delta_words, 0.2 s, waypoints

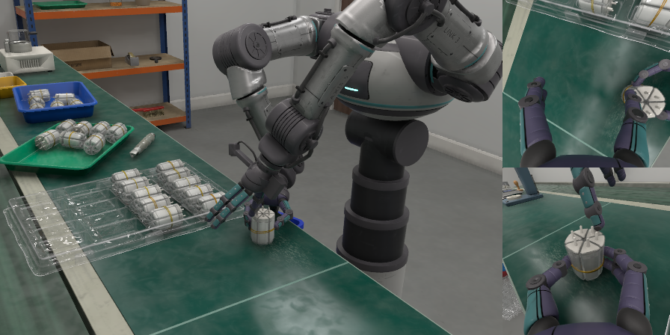R 28 424 777, -23 27 -93, -97 0 24, 31, tips 0 -20 95, 8 22 97, -8 21 97. L -21 379 720, -49 87 10, 59 25 77, 83, tips 0 50 96, 8 -49 97, -8 -49 97. Camera 451, 1 38 92, 100 -1 0

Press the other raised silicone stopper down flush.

R right 0 close 15t500535477i500465482m500466483 L right 2 up 14 near 5 tipnear 2 tipleft 1t500500500
